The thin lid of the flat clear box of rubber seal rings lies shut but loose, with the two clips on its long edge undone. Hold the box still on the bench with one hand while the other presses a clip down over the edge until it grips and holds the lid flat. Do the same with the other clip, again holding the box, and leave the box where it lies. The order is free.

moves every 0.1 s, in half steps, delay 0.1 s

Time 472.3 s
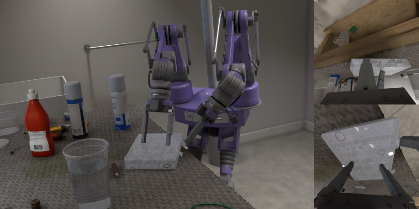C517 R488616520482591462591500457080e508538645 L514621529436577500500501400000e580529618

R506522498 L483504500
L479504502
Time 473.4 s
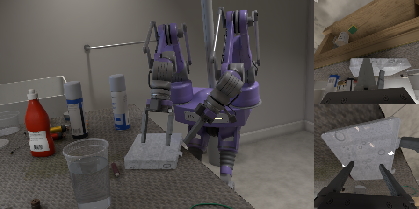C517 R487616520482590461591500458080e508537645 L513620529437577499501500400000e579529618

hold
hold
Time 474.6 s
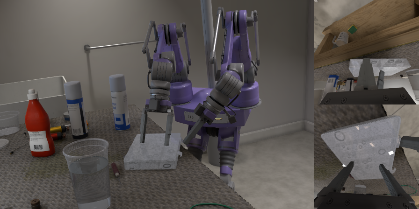C517 R487615519481590460591500458080e508537645 L512621529436577499501500400000e579529618

R502480510 L506500500500502522500
R504486526502500499500 L506500500502502525500
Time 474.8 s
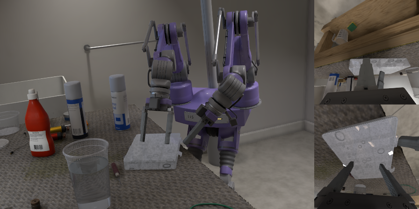C517 R487614520482590461591500458080e508537646 L513621529431573500500500400000e580529617

R507494540502502499500 L504500500501504530500
R508500546504502499500 L503502501500504532500
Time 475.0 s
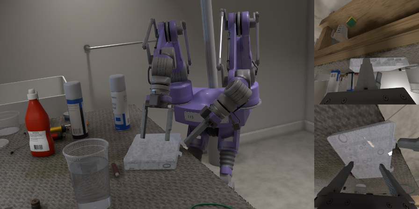C517 R487612523482590461591500458080e508534648 L513621529424565501500501400000e581530616

R508504546 L499502503501502534500
R505514535 L499500503501502534500
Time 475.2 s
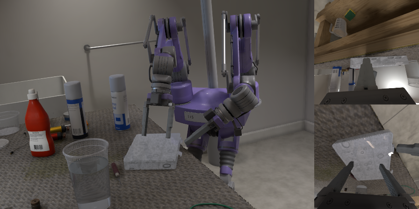C517 R488612528482591462590500457080e509531651 L513621529417556502498501400000e582532613

R504522520502500499500 L497500503501504534500
R501524508 L498502501501504534500
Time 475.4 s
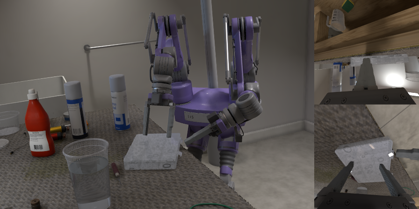C517 R489614531482591462590500457080e509528654 L513620529410544503497501400000e583535610

R499524503 L498502501501504534500
R498520501 L499500503502504532500
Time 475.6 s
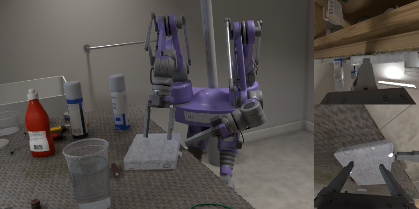C517 R489616532482591463590500457080e509528654 L513621529406533504496501400000e583539607

R498524501 L498502501500502528500
L494502500499502520500
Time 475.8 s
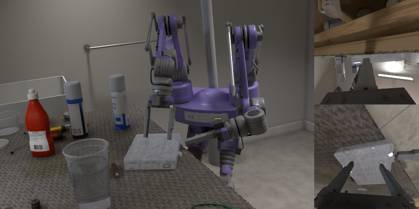C517 R489616532482591462590500457080e509528654 L513620530402521505495501400000e584543603

R500524500 L487502501501502513500
R502528499 L485502500
